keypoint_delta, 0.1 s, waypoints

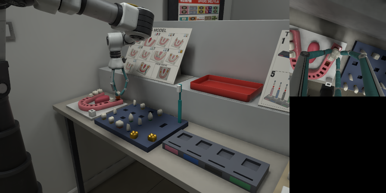R -162 404 1132, 0 100 0, 56 0 -83, 26, tips 0 -28 200, 12 9 201, -13 9 201. Base. Camera 466, -1 36 93, 100 3 0

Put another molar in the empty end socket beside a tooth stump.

R500508500510500489493500512t500507499i497496499m504497499 B500500500
